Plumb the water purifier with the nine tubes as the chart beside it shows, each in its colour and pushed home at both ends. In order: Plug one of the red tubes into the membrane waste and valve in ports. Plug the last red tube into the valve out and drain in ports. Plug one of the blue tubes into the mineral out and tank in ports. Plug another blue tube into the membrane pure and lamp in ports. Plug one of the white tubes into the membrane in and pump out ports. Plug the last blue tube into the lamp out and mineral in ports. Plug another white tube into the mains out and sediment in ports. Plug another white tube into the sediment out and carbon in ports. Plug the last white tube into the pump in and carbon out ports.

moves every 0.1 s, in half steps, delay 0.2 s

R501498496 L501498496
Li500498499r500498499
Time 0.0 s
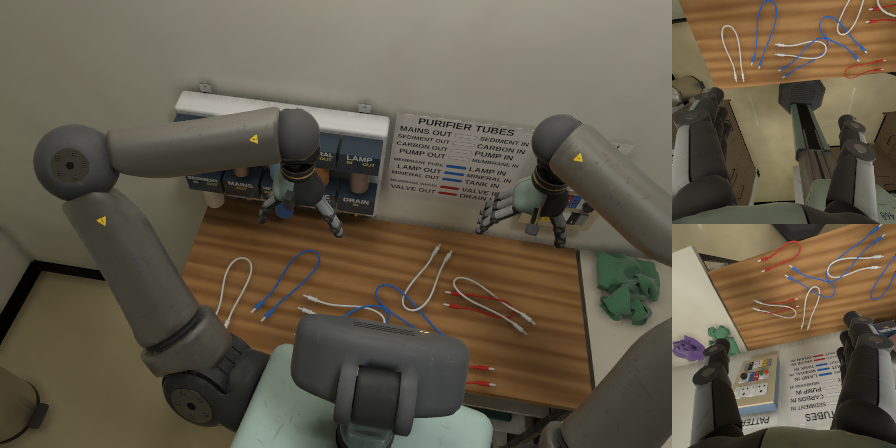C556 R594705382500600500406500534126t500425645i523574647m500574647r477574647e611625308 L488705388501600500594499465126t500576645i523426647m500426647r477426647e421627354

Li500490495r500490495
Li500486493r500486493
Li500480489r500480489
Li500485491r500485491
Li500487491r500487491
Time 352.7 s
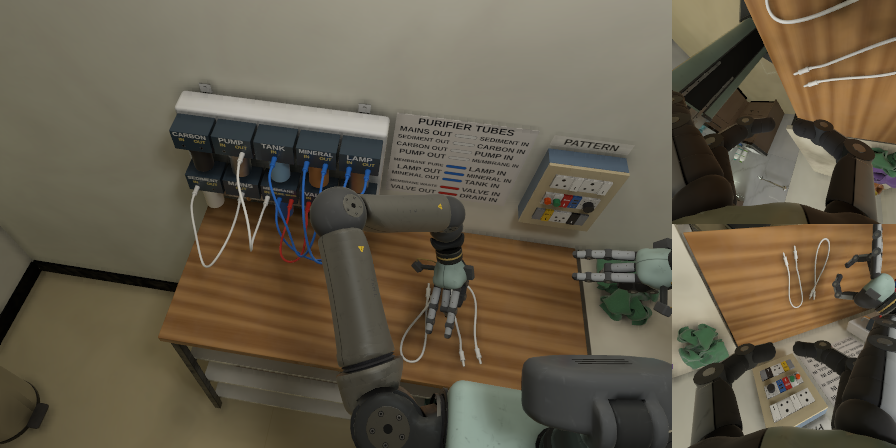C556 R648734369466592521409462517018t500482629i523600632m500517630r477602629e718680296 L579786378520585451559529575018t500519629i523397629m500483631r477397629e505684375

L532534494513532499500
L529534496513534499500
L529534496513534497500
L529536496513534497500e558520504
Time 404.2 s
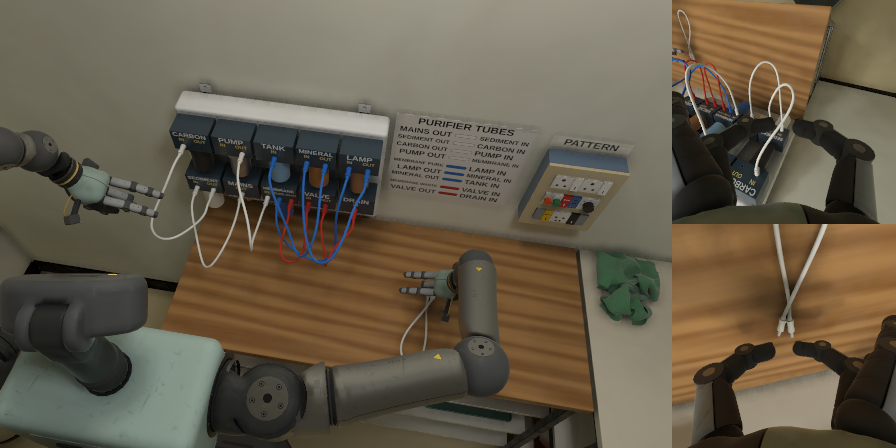C556 R576813402491596527404484522018t500482629i523602629m500517631r477600632e564712317 L386734414538592508408537515017t500518628i523397629m500483630r477398629e296676366

R436530444499530496500
R431534441499530496500
R435532441499530496500
R450526455498524498500
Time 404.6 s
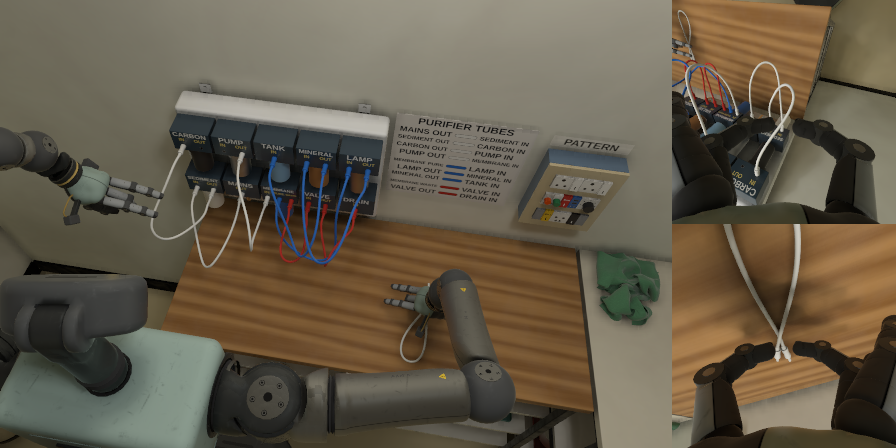C556 R564820391499596527410487541018t500482629i523602629m500517631r477600632e565714307 L386734413539592508408537515017t500518628i523397629m500483630r477398629e296676366

R464518468498516498500
R481508484
R491502492500502500500
hold
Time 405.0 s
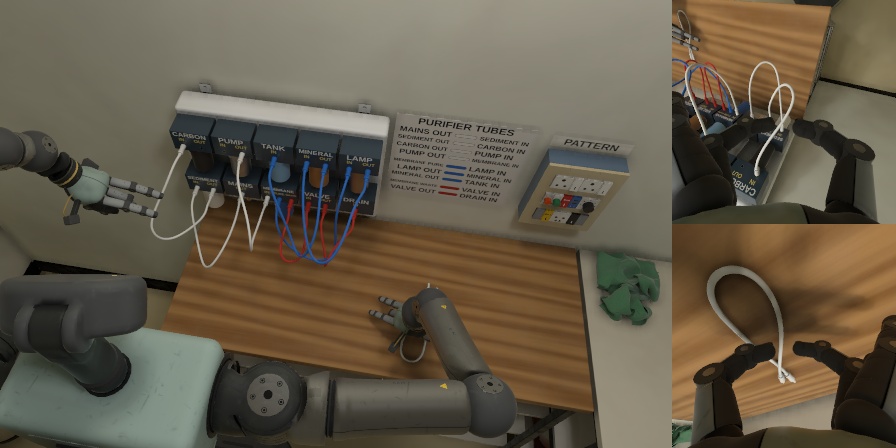C556 R555825383505597526417490554018t500482629i523602629m500517631r477600632e565716302 L386734413539592508408537515017t500518628i523397629m500483630r477398629e296676366

hold
R500498500
hold
hold
hold
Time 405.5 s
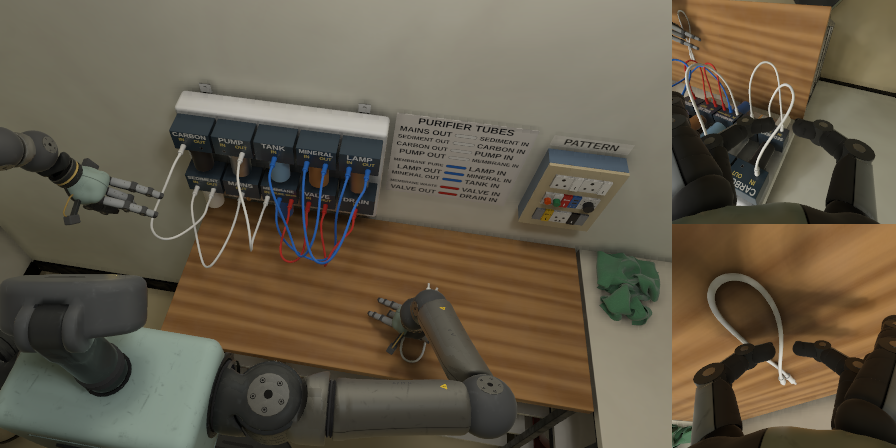C556 R555825382505597526417490555018t500482629i523602629m500517631r477600632e565716302 L386734413539592508408537515017t500518628i523397629m500483630r477398629e296676366

hold
R500498500
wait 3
R496510499
R494522499
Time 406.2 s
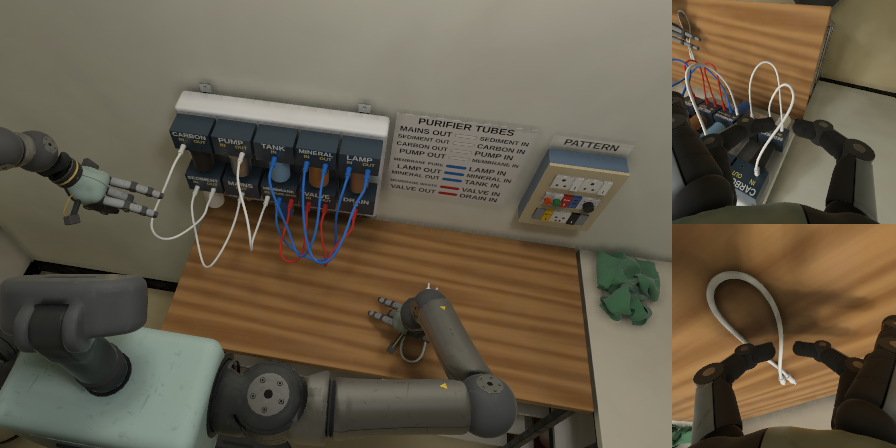C556 R555825383505597526417490555018t500482629i523602629m500517631r477600632e565716302 L386734414539592508408537515017t500518628i523397629m500483630r477398629e296676366

R496528497
R498526498
R498518498
R498512498
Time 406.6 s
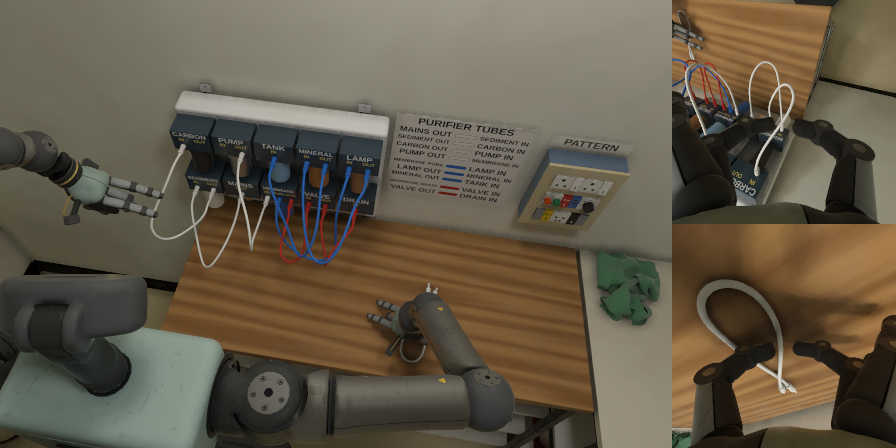C556 R554831383505597525417490555018t500482629i523602629m500517631r477600632e565717305 L386734414539592508408537515017t500518628i523397629m500483630r477398629e296676366

R500504498
hold
hold
hold
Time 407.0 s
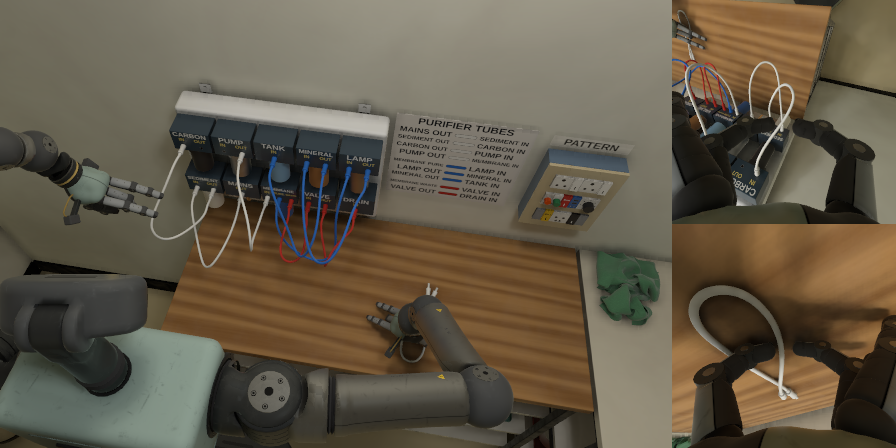C556 R554833383505597526417490555018t500482629i523602629m500517631r477600632e565717306 L386734413539592508408537515017t500518628i523397629m500483630r477398629e296676366

Rt500503500m500496500r500503497
R498500500t500505500m500495500
Rm500495500
Rt500504500m500495500r500503497
Rt500503500m500495500
Rt500503500m500495500
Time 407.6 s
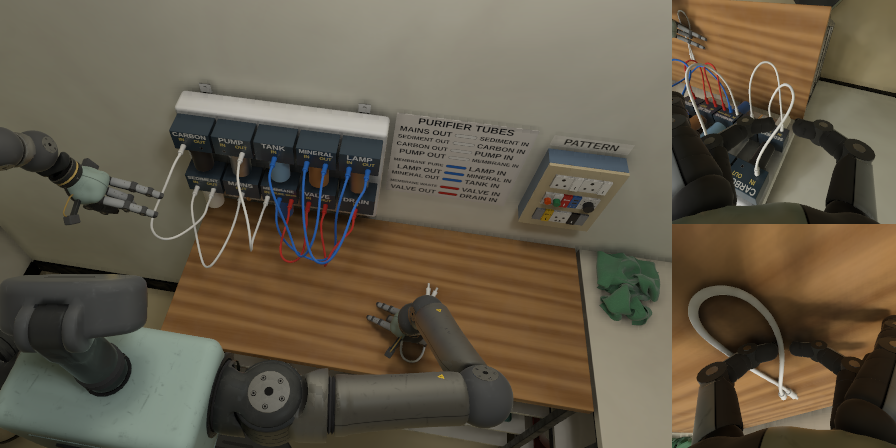C556 R554833383505597526417490555010t500485629i523602629m500513631r477599632e565717306 L386734413539592508408537515017t500518628i523397629m500483630r477398629e296676366

Rt500504500m500495500
Rt500504500m500495500
Rt500504500m500494499
Rt500503500m500496499
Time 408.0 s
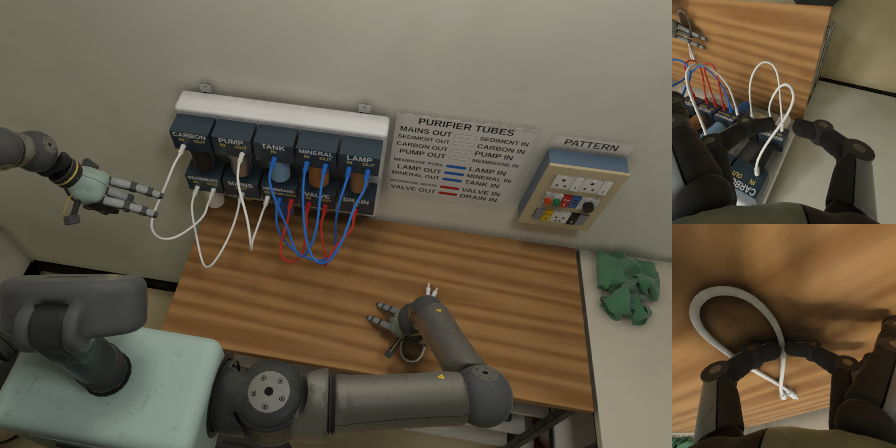C556 R554833383505597525417490555002t500488629i523602629m500508632r477599632e565717306 L386734413539592508408537515017t500518628i523397629m500483630r477398629e296676366

R498502500502500502500t500508495i500498502m500486491r500502498
Rt500516488i500494505m500475480r500499501
R498500498500500500500t500521483m500469470r500496503
Ri500494505m500470472r500495504
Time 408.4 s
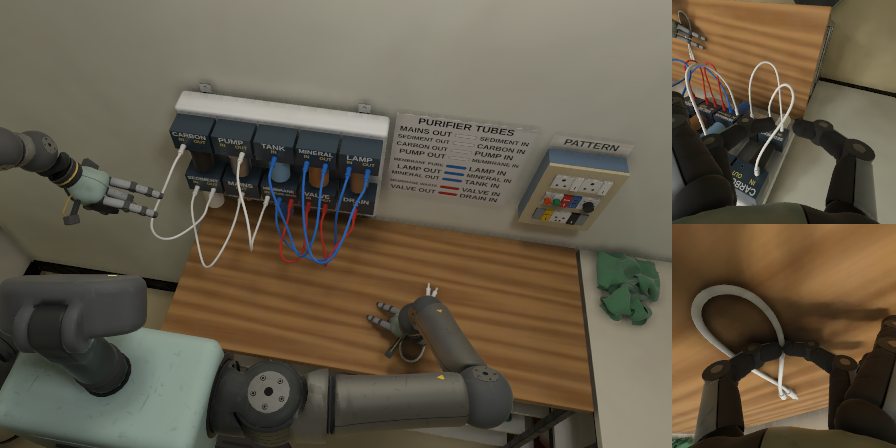C556 R554833383504596526417489555000t500489630i523601630m500506631r477598633e565717306 L386734413539592508408537515017t500518628i523397629m500483630r477398629e296676366

Ri500494505r500494504
Ri500493505r500494504
Ri500493505r500495503
Rt500518487i500495504m500474478r500493504
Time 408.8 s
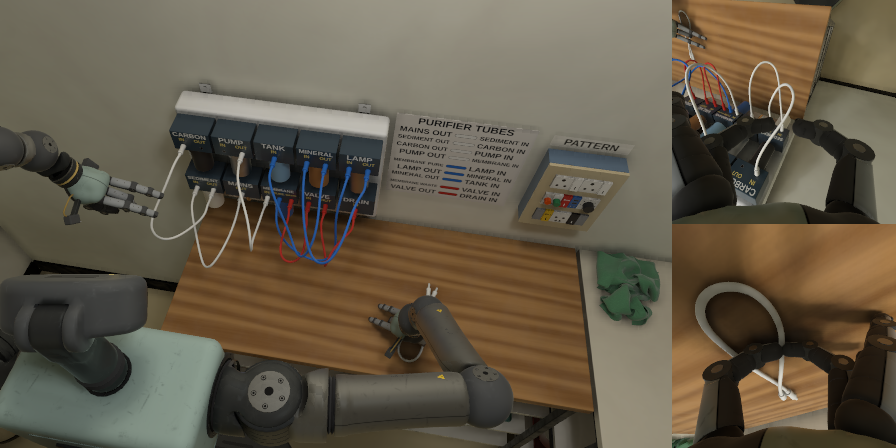C556 R554833383505597526417489555000t500490629i523594636m500505630r477592638e565717306 L386734414539592508408537515017t500518628i523397629m500483630r477398629e296676366

Rt500515490i500493504m500478483r500493504
R500484498t500513491i500496503m500480485r500493504 L495504497496498497500t500504500m500497500
R500458498t500514490m500478483r500494503 L486512497491496494500t500505500m500495500
R480438498500498500500t500516489i500502499m500477481 L478518497484492490500
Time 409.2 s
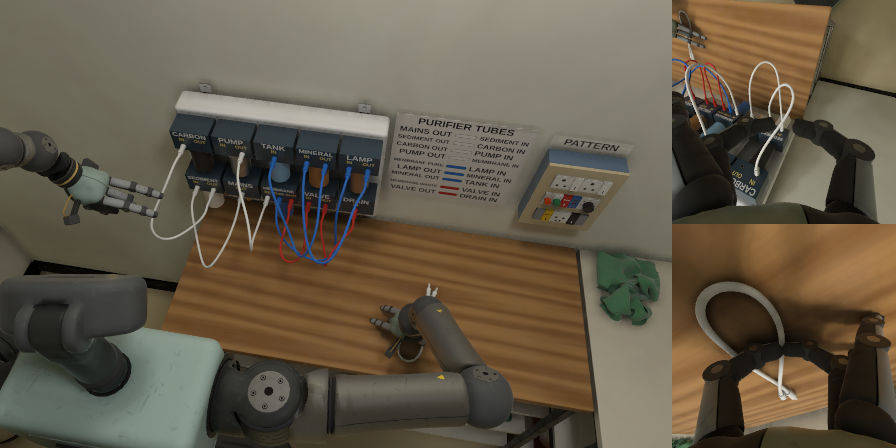C556 R554833383504596526417489555000t500490629i523589640m500505631r477584642e565717306 L386734413539592508408537515018t500518628i523397629m500483630r477398629e296676366

R445428499500496502500t500513491i500502499m500481486r500496502 L470524498480490488500
R421432498499494504500t500512492m500482487r500497501 L466530497479488485500
R409440497497494504500t500514491i500501499m500480485 L466532497477488485500
R403446496497492505500t500516489m500477482 L467532499476488487500
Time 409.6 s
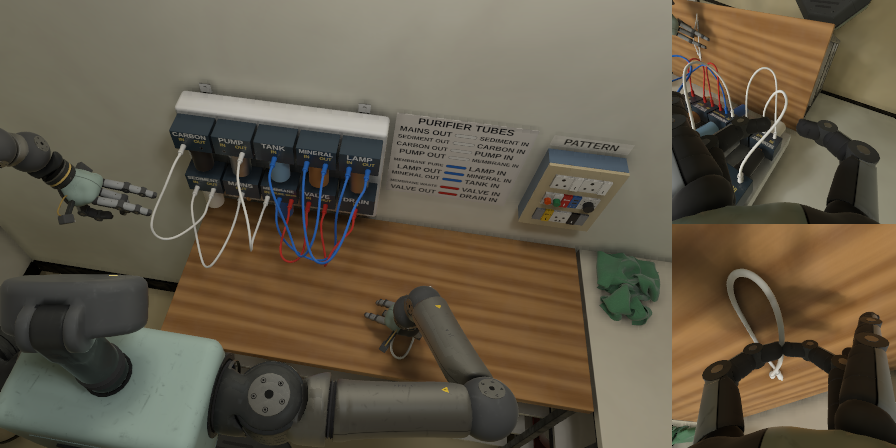C556 R547820382502597526416488553000t500490629i523587641m500505631r477579645e565715301 L382739413546589499411546504026t500523628i523397629m500478631r477398629e293682365

R403448496499492506500t500518487m500474478 L467530499476488487500
R405448496499492506500t500517487m500475479 L468530495476488487500
R403446496499492506500t500515489m500477482r500499500e499480555 L468530495477488485500
R405446496497494505500 L470532496477488485500
